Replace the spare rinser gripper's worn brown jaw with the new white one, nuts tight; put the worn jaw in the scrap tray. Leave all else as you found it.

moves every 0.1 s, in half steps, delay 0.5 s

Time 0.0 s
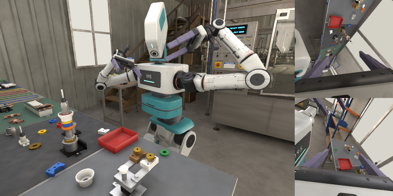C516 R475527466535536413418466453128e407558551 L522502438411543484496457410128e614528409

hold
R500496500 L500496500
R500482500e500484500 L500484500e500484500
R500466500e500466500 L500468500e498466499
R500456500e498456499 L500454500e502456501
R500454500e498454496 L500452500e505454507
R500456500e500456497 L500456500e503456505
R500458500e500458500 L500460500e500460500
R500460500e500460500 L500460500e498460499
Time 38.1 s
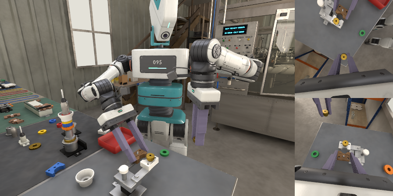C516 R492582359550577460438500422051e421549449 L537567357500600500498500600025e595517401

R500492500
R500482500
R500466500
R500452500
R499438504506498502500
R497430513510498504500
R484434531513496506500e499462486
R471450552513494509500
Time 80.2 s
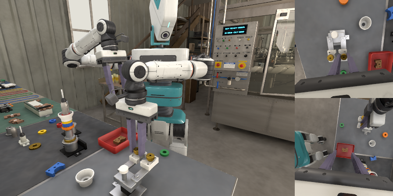C516 R468542414516598487437500422061e400506460 L490580362500600500422500563025e552516404

hold
hold
L500496500
L500488500
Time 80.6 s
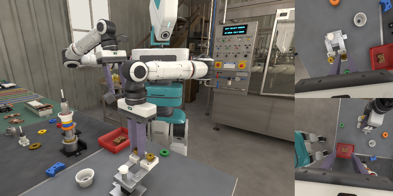C516 R468542414516598487437500422061e400506460 L490580361500600500428500569025e552516404

L502478501499500502500
L503468503495500503500
L505460504486500509500
L506456508478500516500
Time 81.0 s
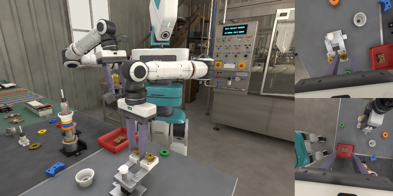C516 R468542414516598487437500422061e400506460 L490580361500600500428500570039e552516404

L509460511472500523500e600500484
L511466515466500526500
L511472518465502528500
L511474521466502526500
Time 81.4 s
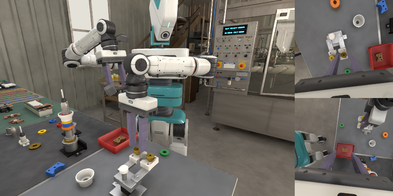C516 R468542414516598487437500422061e400506460 L490573362497600495428501570039e558513402

L508476518469500523500
L505484512478500516500
L503490508489502509500
L502496504496502505500
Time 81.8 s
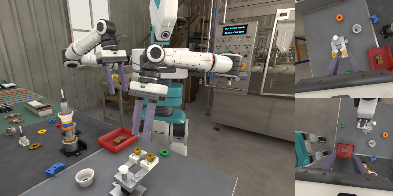C516 R468542414516598487437500422061e400506460 L493565365478593470428505569039e581513400

hold
L500500500500500500500
hold
hold
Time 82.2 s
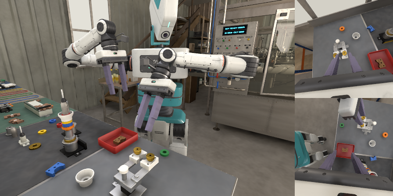C516 R468542414516598487437500422061e400506460 L495561367466582455427507568039e592514401

hold
hold
hold
hold
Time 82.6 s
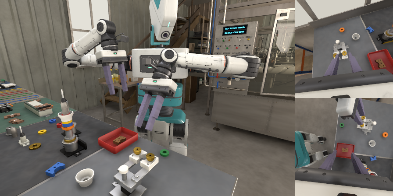C516 R468542414516598487437500422061e400506460 L495561368465582454427507568039e593514401

hold
hold
hold
hold
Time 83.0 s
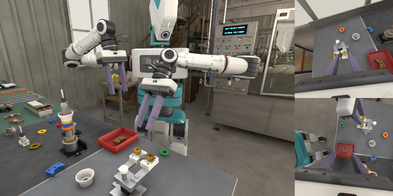C516 R468542414516598487437500422061e400506460 L495561368465582454427507568039e593514401

hold
hold
hold
hold
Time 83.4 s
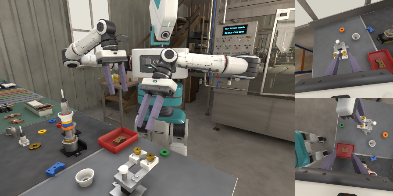C516 R468542414516598487437500422061e400506460 L495561368465582454427507568039e593514401

done
